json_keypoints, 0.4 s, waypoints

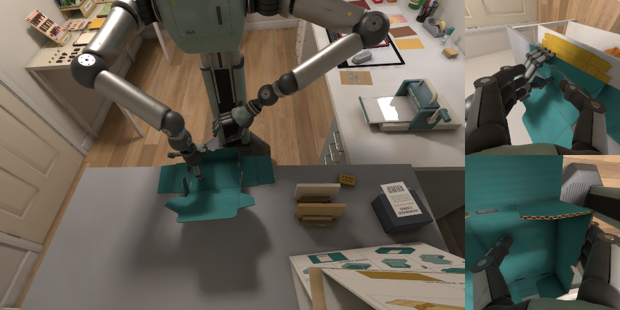R 473 -52 851, -19 7 -98, -98 -11 18, 101, tips 0 -61 144, 23 58 147, 0 58 146, -23 58 147. L 397 46 950, 29 -77 -56, 4 60 -80, 54, tips 0 37 145, 23 -35 146, 0 -35 147, -23 -36 146. Base. Camera 981 195 1666, -56 -12 -82, -5 99 -11
{"right": {"points": [495.5, -59.7, 968.2, 532.2, -45.0, 839.7, 413.7, -58.2, 861.6], "thumb": [0.0, -60.6, 144.4], "index": [23.0, 58.0, 146.6], "middle": [0.0, 58.3, 146.3], "ring": [-23.0, 58.2, 146.5]}, "left": {"points": [361.4, 138.2, 1017.5, 398.0, 67.9, 920.0, 395.4, 23.4, 979.5], "thumb": [0.0, 36.8, 144.5], "index": [23.0, -35.4, 146.3], "middle": [0.0, -35.2, 146.5], "ring": [-23.0, -35.6, 146.4]}, "base": [0.0, 0.0, 0.000]}

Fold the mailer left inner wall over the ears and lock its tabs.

{"right": {"points": [498.1, -60.9, 955.7, 528.0, -46.4, 825.4, 410.6, -60.2, 853.5], "thumb": [0.0, -61.6, 145.4], "index": [23.0, 56.2, 147.1], "middle": [0.0, 57.7, 146.6], "ring": [-23.0, 57.8, 146.6]}, "left": {"points": [363.8, 137.3, 1015.8, 400.2, 67.0, 918.2, 397.6, 22.4, 977.9], "thumb": [0.0, 36.6, 144.6], "index": [23.0, -35.6, 146.3], "middle": [0.0, -34.2, 145.7], "ring": [-23.0, -35.4, 146.7]}}
